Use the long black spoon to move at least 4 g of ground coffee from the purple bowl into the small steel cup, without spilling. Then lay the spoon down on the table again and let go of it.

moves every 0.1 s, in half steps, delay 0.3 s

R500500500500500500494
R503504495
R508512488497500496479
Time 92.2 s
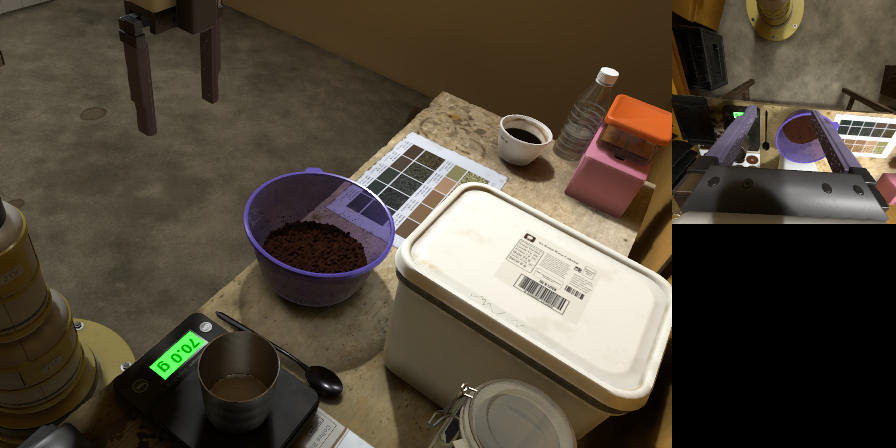C543 R471583378500600500555500583080e411486400

R517526475495500493500
R527540460494500490481
R533548449491500486500
R535552446489498486480
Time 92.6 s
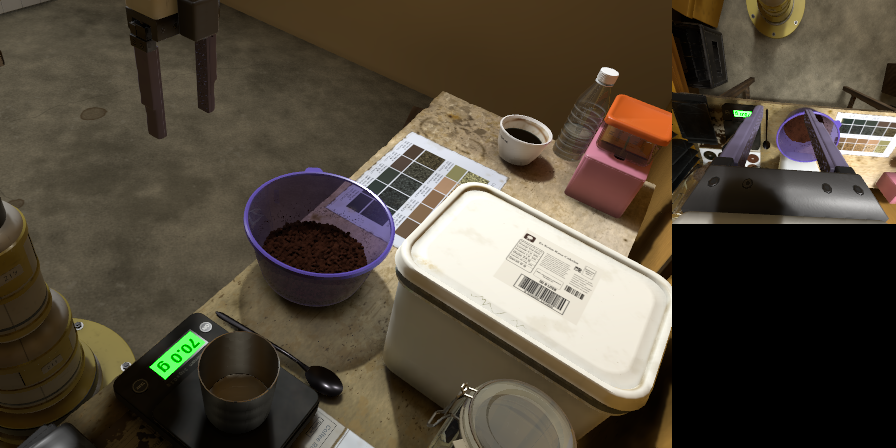C543 R474586375503600498555500583059e413487398

R536554444489498486500
R538554443490500484490
R538552443490500484500
R536550449491500486500
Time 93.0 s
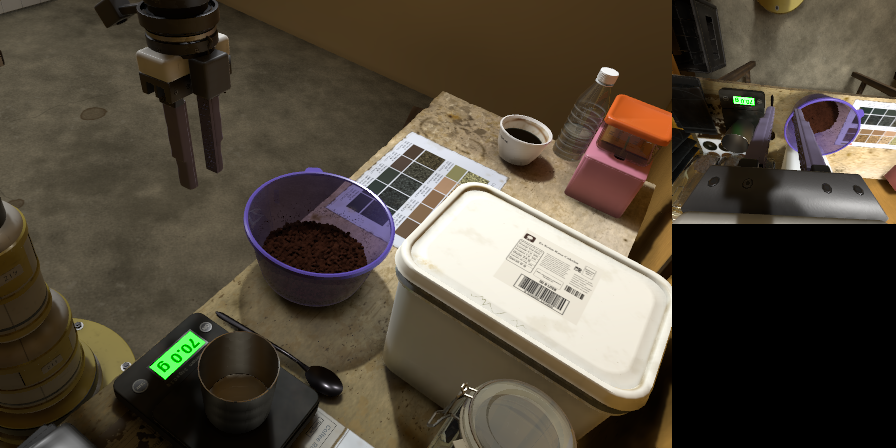C543 R481598363513599492555500584025e419493393

R527538460492500489500
R515524476495500493500
R509510487
R505504494498500499500
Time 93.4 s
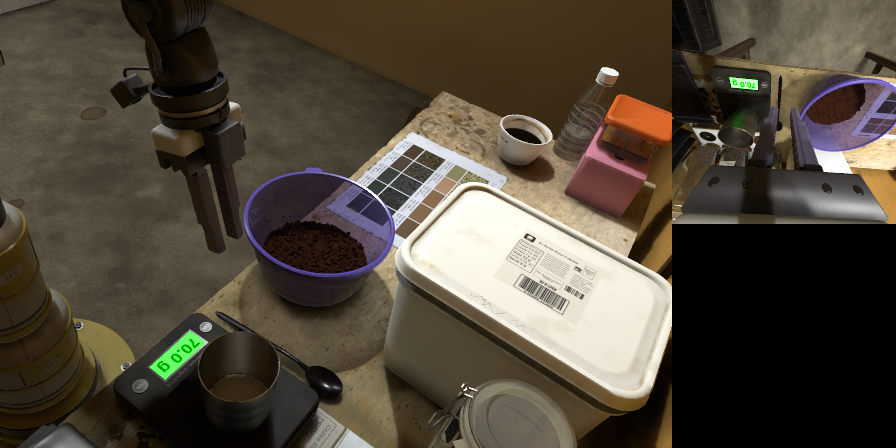C543 R489608352523596486555500584017e426500386

R501502498498500499500
hold
hold
R500502500
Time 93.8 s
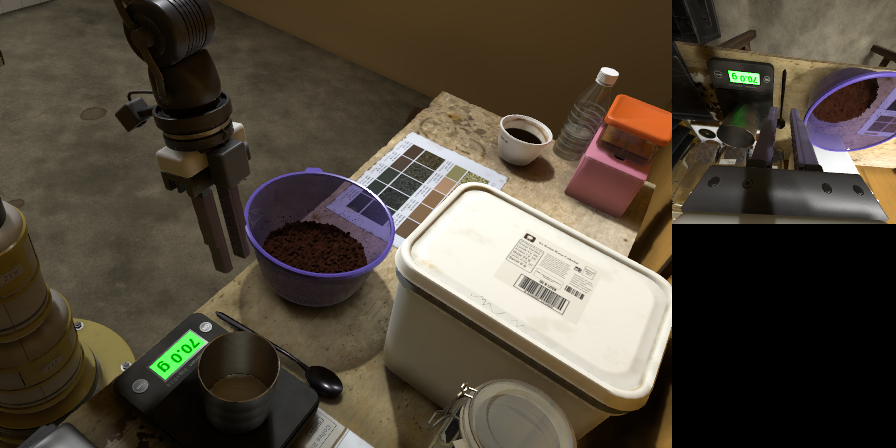C543 R490610350524596484554500584017e427501385

R504510497
R507524495
R511542492
R516556490
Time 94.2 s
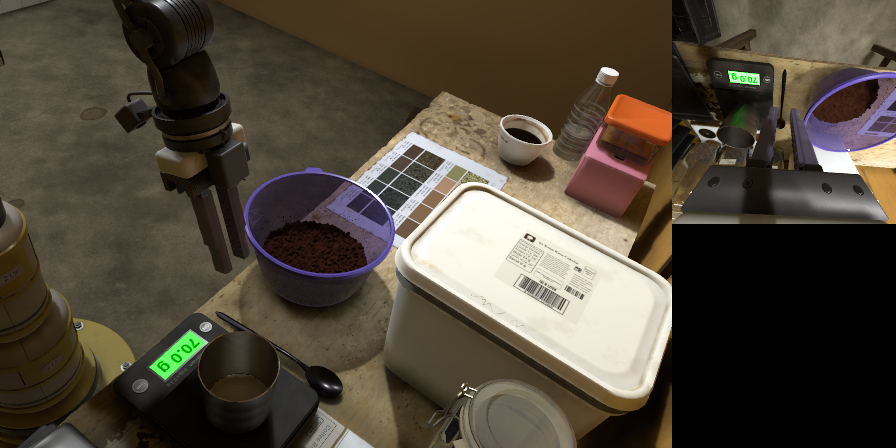C543 R490611350524596484554500584017e427502385

R517560489
R517560489
R517556489
R514552489
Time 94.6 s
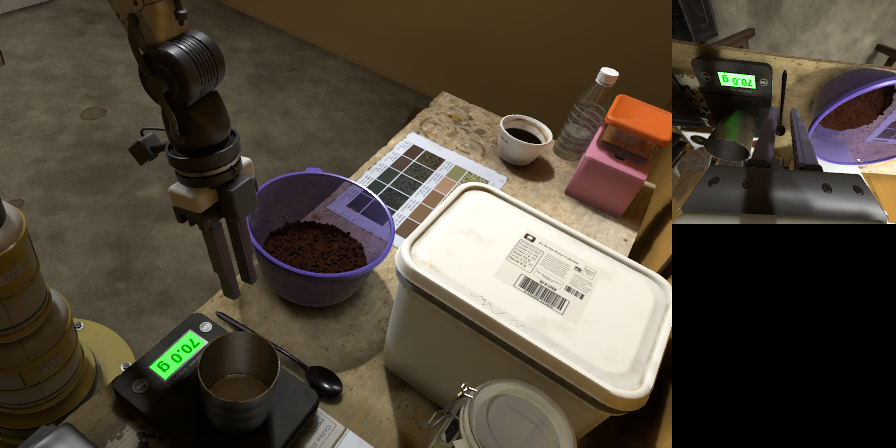C543 R493622348524596484555500584017e433510382

R510542494
R505530498
R504516497
R501510498
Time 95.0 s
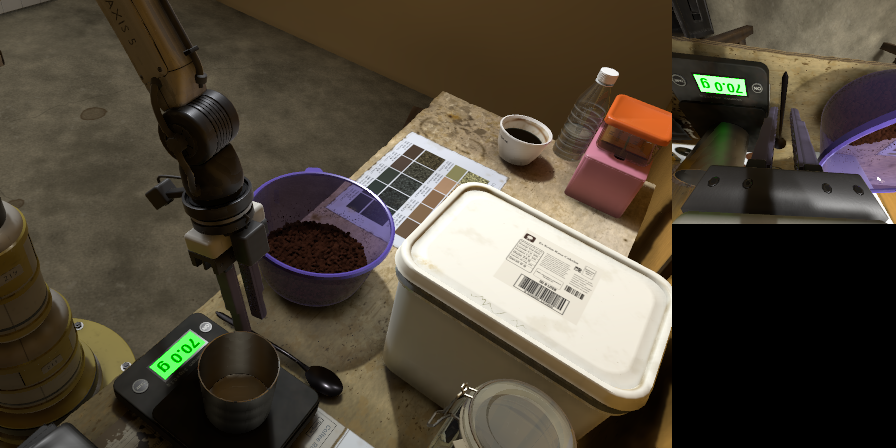C543 R496634346524596484555500584017e439518378

R500504500
hold
hold
R500500500500500500482
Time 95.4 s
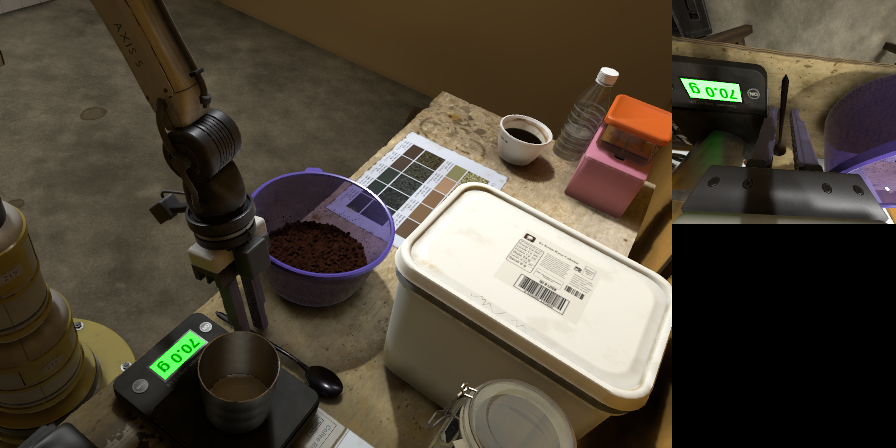C543 R497636346524596484554500584017e440521378

hold
hold
hold
R500496500
R499488502
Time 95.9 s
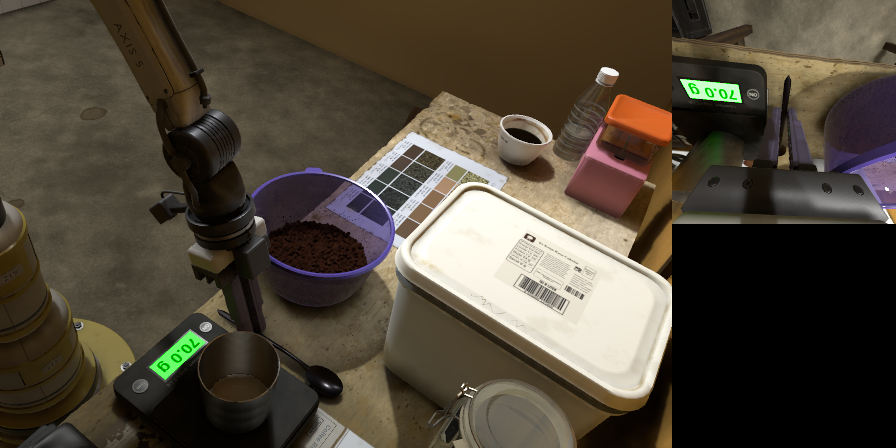C543 R497636346524596484554500584007e440520378

R496472503
R493452505
R486432509
R481418515
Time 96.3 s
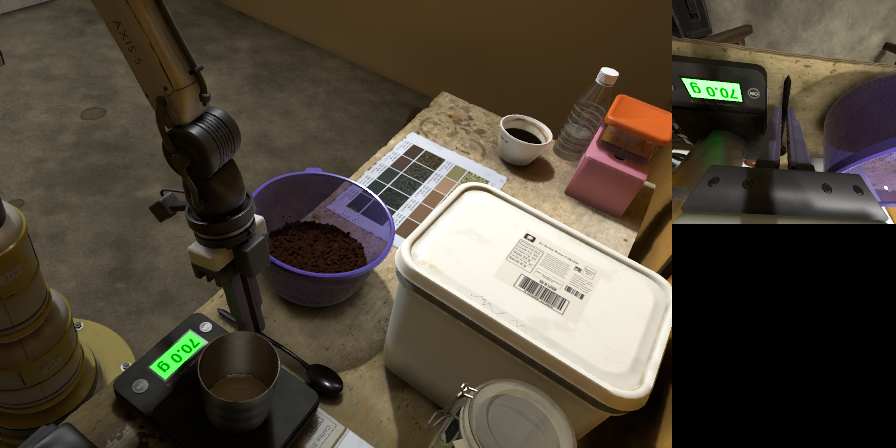C543 R497634346524596484554500584007e439518379

R478412520503500504500
R477412527506500510500
R479420536509498514500
R483436550512496520500
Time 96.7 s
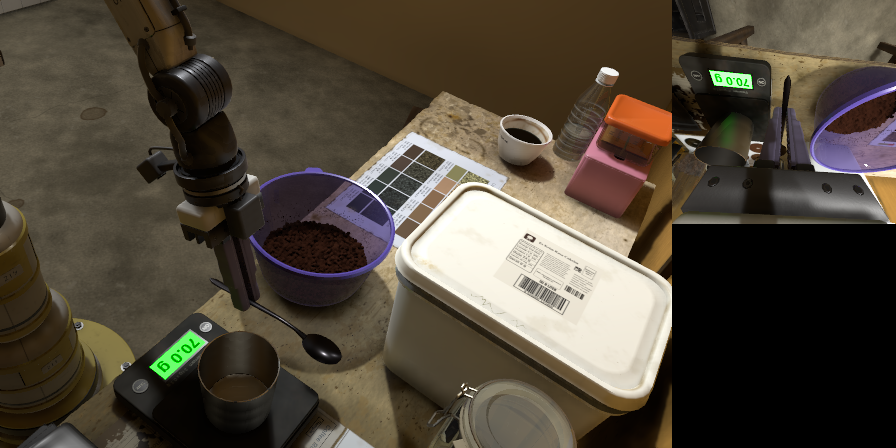C543 R493618349524596484555500584007e431506383

R488454562514494525500
R494470569515492528500
R497480575517490529500
R499482576517490529500
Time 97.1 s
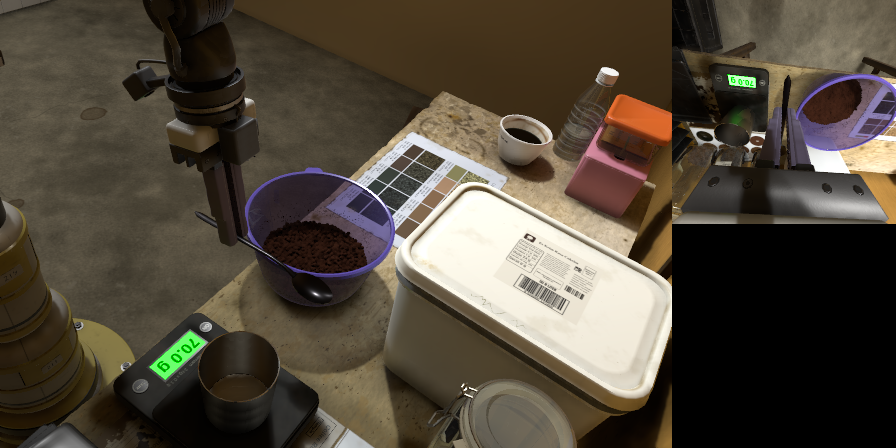C543 R489602358513599491553501585007e427499389

R500484574517490529500
R502486571517490527500
R503488556513492523500
R503492538508494515500
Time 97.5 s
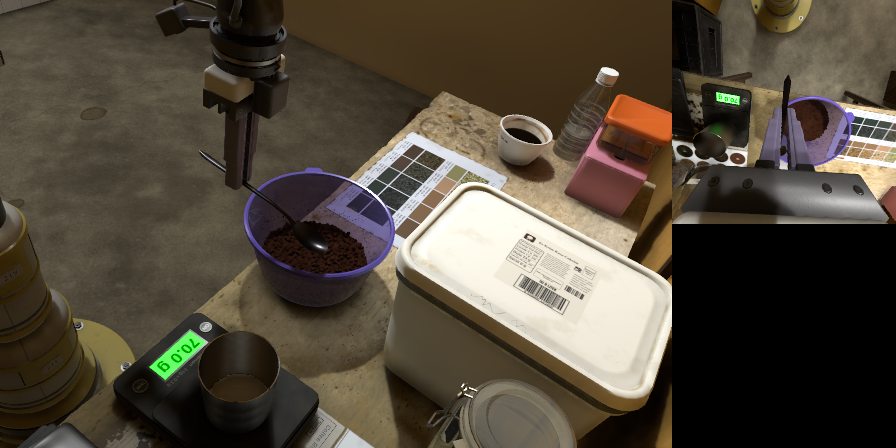C543 R488597374491600503546501589007e434502394

R502496522505498507500
R500500509503500504500
hold
hold
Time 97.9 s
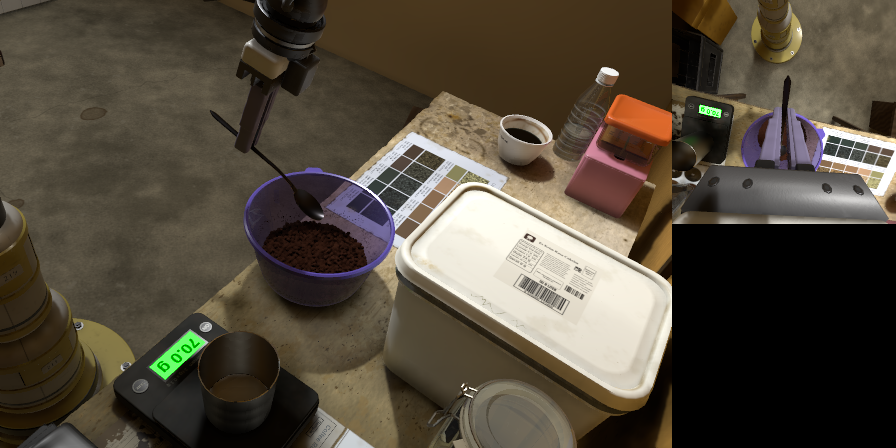C543 R489595386476596511541500591007e439506396

hold
R503504499503500504500
R504512497506500510500
R506526497508500520500
R512534495511500526500
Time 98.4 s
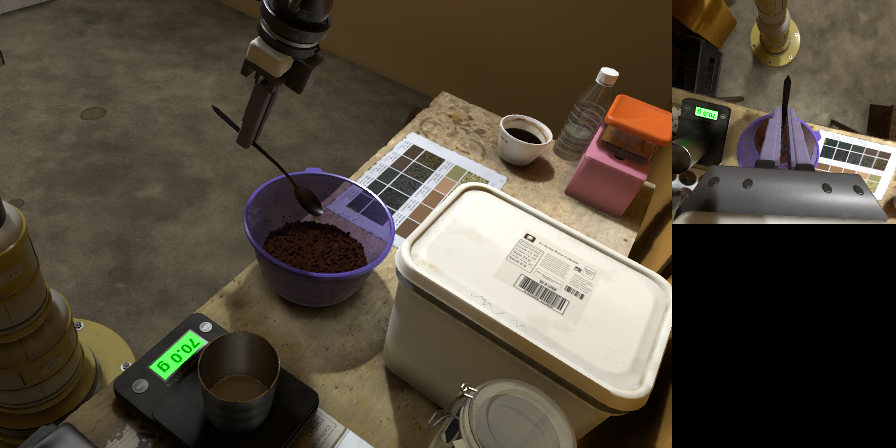C543 R489595386474596512541500591007e440507396

R512540495513500527500
R512540495510500523500
R512540495506500514500
R512538495
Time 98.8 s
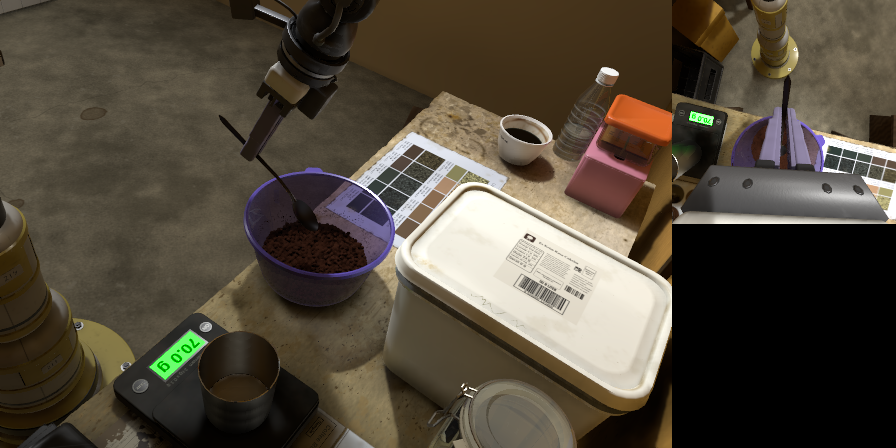C543 R491601385459590518541500591007e451524391

R512532495499500497500
R514526494497500494500
R515522492497500489500
R517518493494498486500
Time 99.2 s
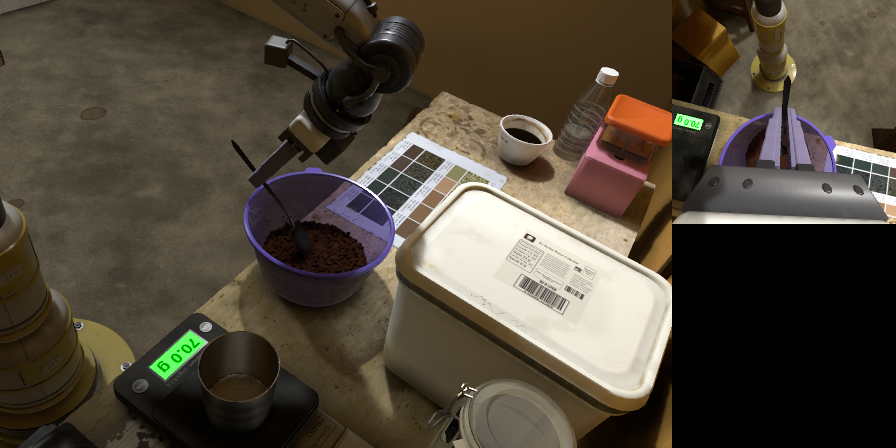C543 R493609384452585522541500591007e456536389

R518514491492500485500
R520514492494500486500
R520512492494500486500
R518510491494500486500
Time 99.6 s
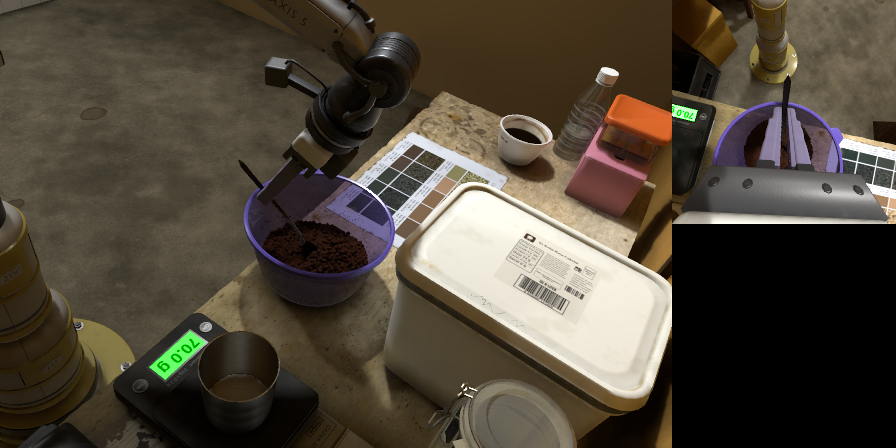C543 R497614382459589518541500591007e456534390

R517508493493500487500
R515508492493500487500
R512504495494500486500
R505496498494500486500
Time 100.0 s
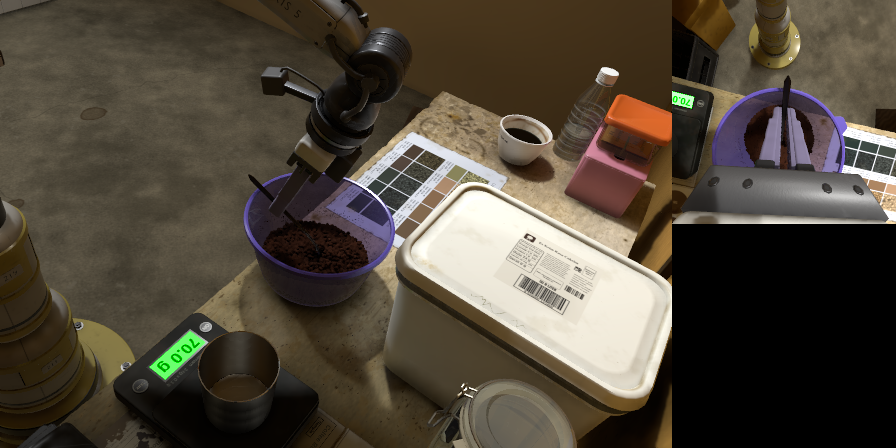C543 R501617381469594514541500591007e455532390

R500494500494500486500
R497492501494500486500
R496492503493500483500
R496490503491500482500
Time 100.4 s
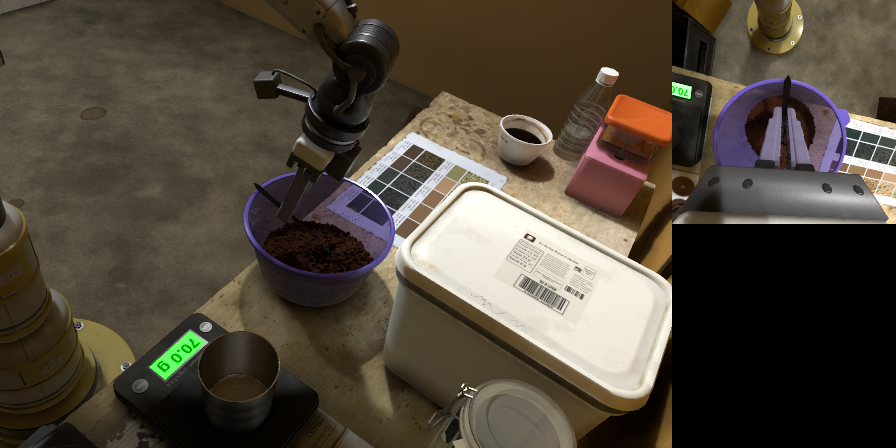C543 R503617380478597510541500591007e451525392

R495490502490500479500
R495490502490500477500
R495490502488500476500
R494490503488500476500
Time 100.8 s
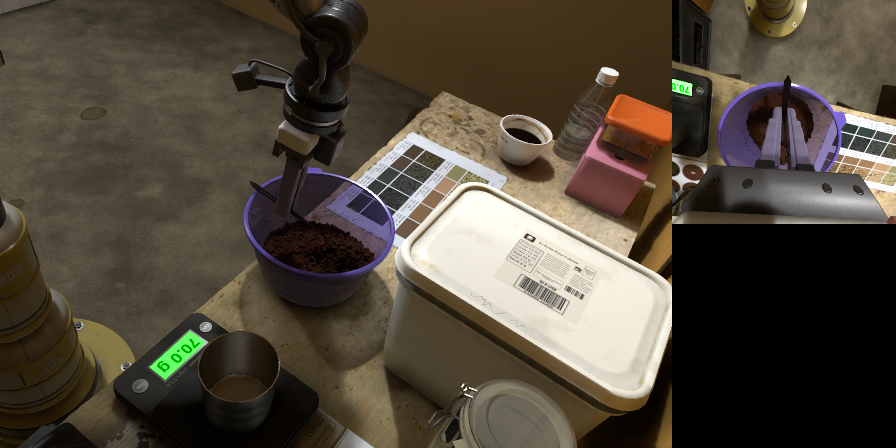C543 R502615380492600504541500591007e445515394

R491488504489500474500
R492484503489500474500
R492480503490500479500
R490480506494500486500
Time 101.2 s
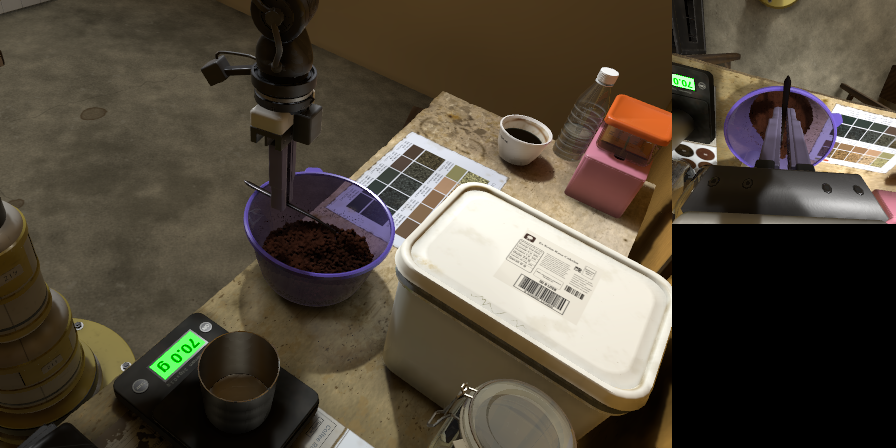C543 R501613381511599495541500591007e436505398

R491482504496500491500
R495488502
R497494501
R499498502501500498500
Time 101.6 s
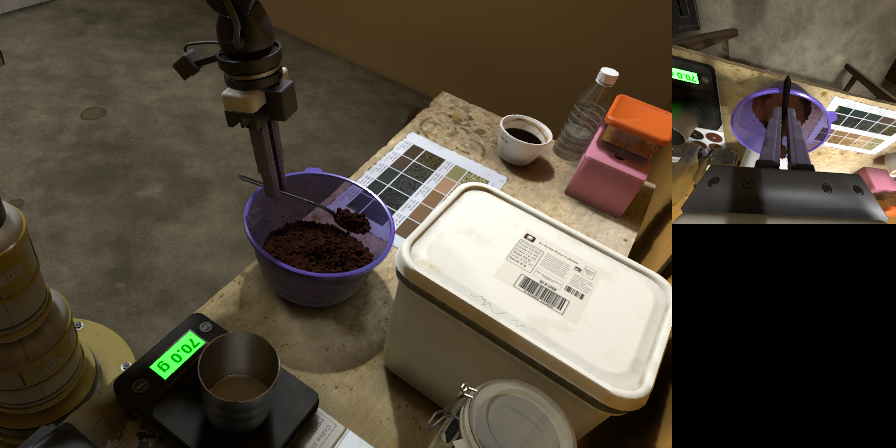C543 R498609382525596489541500591007e429499401

hold
hold
hold
hold
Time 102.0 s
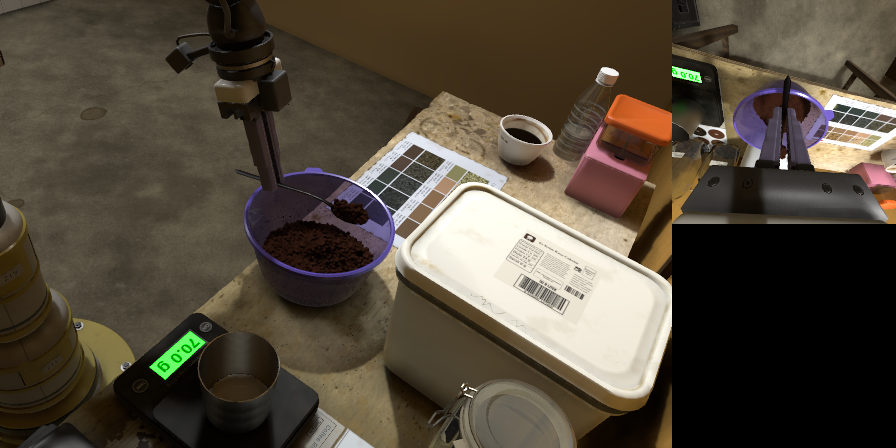C543 R498608382527596489541500591007e428499401

hold
R497500492
R491500482
R483500471
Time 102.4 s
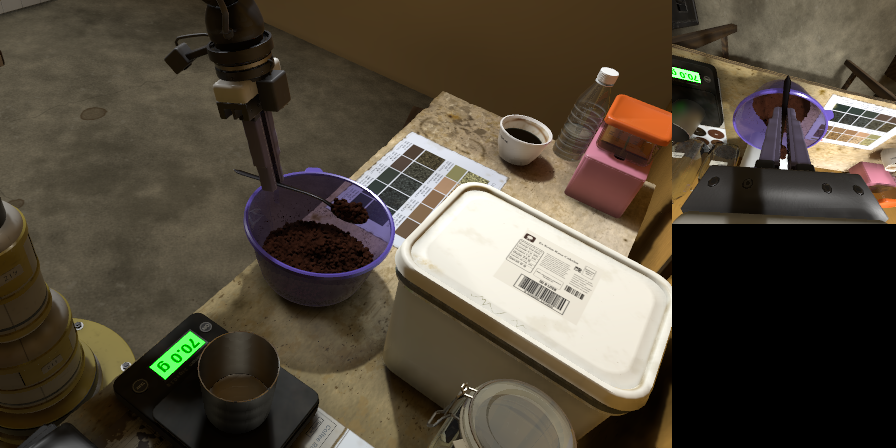C543 R498608382527596489541499591007e428499401

R478500459498502499500
R471500447
R466500435499502502500
R464500430
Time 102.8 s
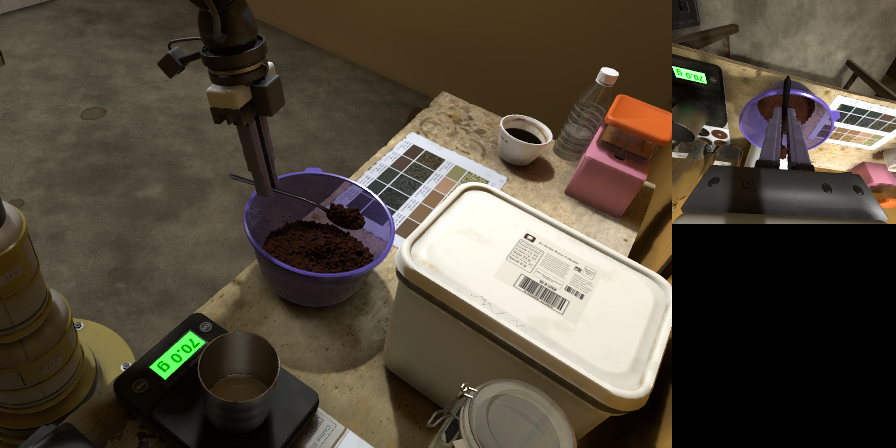C543 R495608377527596489541499591007e426498398

R463500431500502500500
R463500431
R464500430500502500500
R464498430
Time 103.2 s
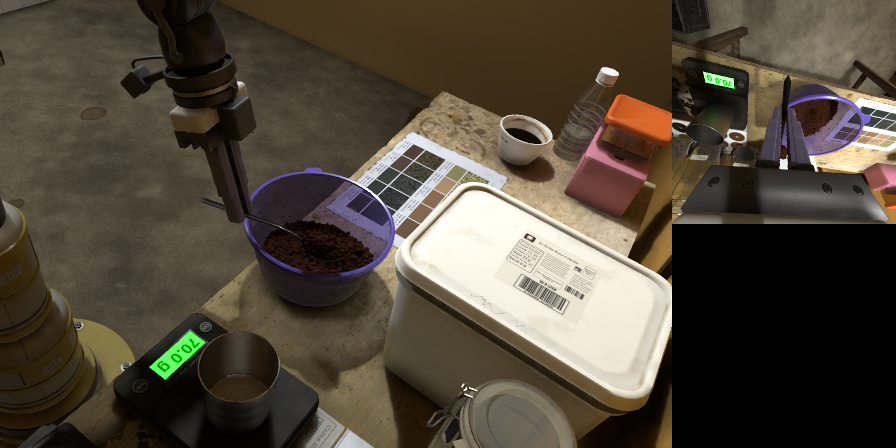C543 R488608363526596488542500591007e422497390

R465500432497502501500
R464500434
R465500437498502504500
R470496444498502508500
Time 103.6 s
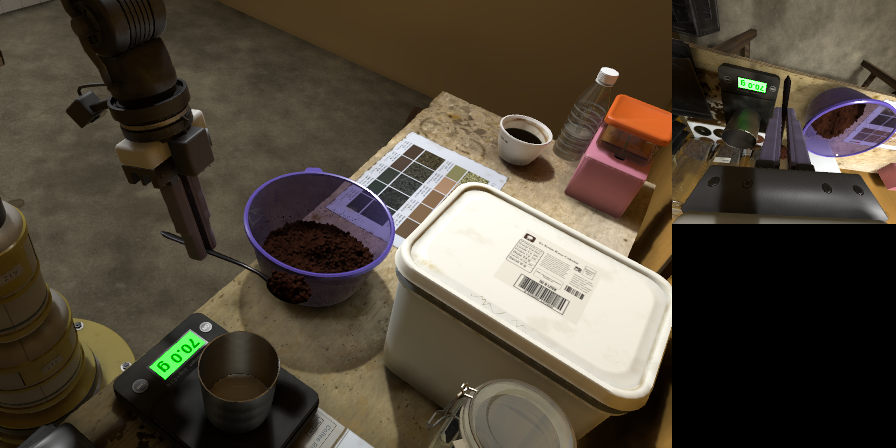C543 R480608347527596488543499590007e418498383

R477492454495500513500
R483490471493498521500
R492488485492498528500
R497484492491498531500
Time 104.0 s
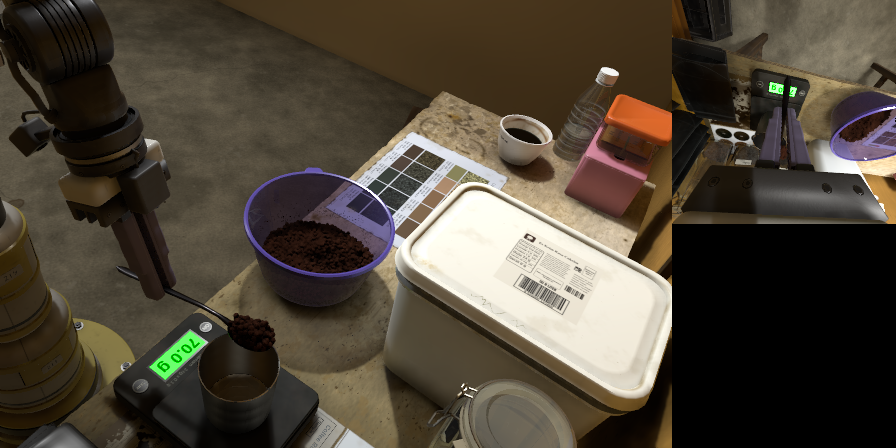C543 R473607334522597486544503590007e417499377

R499484493490496533500
R500484496490494533500
R502484496488494532500
R505486496485492533500
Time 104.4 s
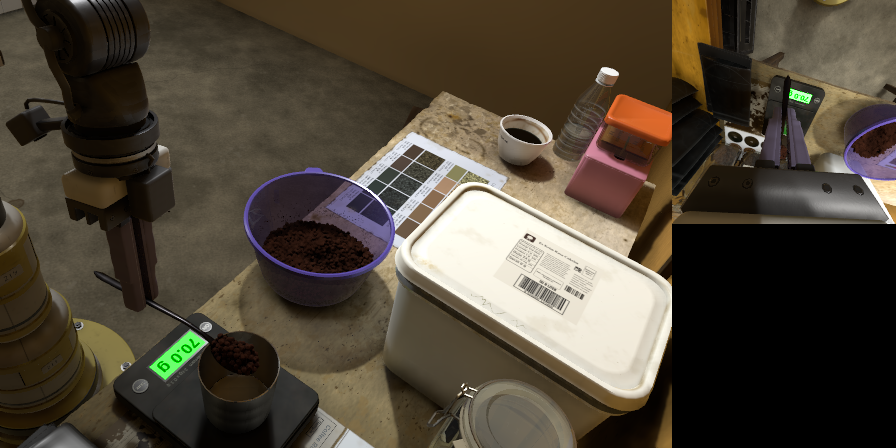C543 R471604331502598480540517590007e423501378

R505488496483488532500
R505488496483486529500
R505488496483486527500
R506488497482486527500
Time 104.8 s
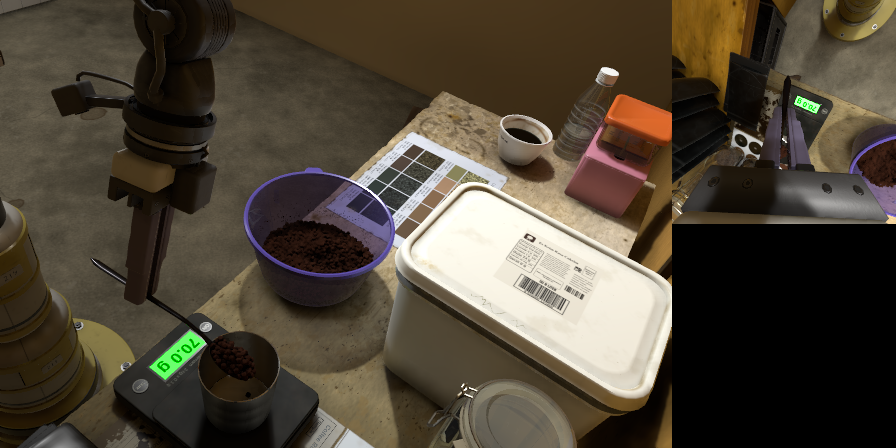C543 R472601330479593470528535589007e431506380

R506490497480486526500
R505492496480484526500
R504492497479482523500
R504494497476482519500
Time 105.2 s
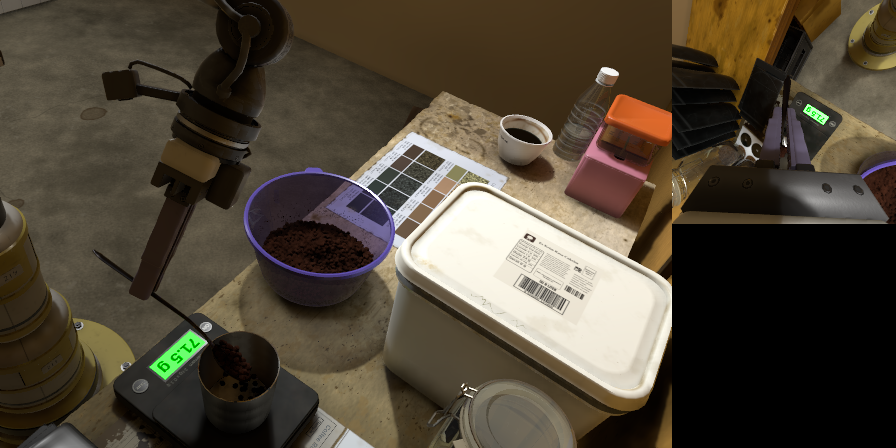C543 R473598329464582455509551585007e438512384

R504496497476482517500
R501498498476480517500
R501496498476478517500
R504496497476478517500
